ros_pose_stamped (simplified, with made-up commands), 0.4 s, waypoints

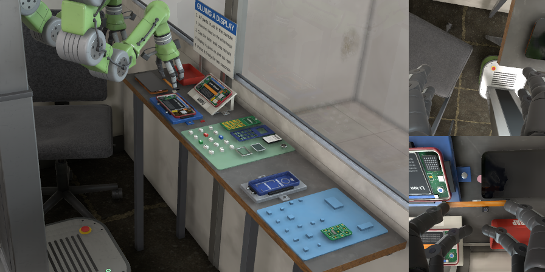R 471 54 56, 26 -1 -97, 0 100 -1, 78, tips 18 -47 147, 18 48 146, -18 15 142, -18 -14 142. L 352 314 78, 0 0 -100, 12 -99 0, 126, tips 18 74 147, 18 -74 147, -18 -74 147, -18 74 147. Base. Camera -406 -1742 961, 43 76 -49, 88 -47 5
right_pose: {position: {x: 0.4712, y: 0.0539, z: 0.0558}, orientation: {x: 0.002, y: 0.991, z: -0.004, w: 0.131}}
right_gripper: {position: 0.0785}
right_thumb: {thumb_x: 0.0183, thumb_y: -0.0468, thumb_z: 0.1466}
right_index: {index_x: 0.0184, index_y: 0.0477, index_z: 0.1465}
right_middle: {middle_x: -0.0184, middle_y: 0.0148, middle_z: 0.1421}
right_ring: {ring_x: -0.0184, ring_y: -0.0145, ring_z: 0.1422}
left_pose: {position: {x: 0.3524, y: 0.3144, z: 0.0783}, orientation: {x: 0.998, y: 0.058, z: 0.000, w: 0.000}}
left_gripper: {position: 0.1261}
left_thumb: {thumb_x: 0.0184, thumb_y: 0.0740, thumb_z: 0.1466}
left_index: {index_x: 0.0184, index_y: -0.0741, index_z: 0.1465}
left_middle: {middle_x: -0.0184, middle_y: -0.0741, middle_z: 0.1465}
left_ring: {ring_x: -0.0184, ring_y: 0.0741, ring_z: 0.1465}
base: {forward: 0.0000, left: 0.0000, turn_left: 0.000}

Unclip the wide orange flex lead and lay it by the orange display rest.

right_pose: {position: {x: 0.4913, y: 0.1200, z: 0.0403}, orientation: {x: 0.001, y: 0.991, z: 0.000, w: 0.132}}
right_gripper: {position: 0.0634}
right_thumb: {thumb_x: 0.0183, thumb_y: -0.0299, thumb_z: 0.1455}
right_index: {index_x: 0.0184, index_y: 0.0196, index_z: 0.1435}
right_middle: {middle_x: -0.0184, middle_y: 0.0168, middle_z: 0.1431}
right_ring: {ring_x: -0.0184, ring_y: -0.0172, ring_z: 0.1432}
left_pose: {position: {x: 0.3522, y: 0.3150, z: 0.0781}, orientation: {x: 0.998, y: 0.058, z: 0.001, w: 0.001}}
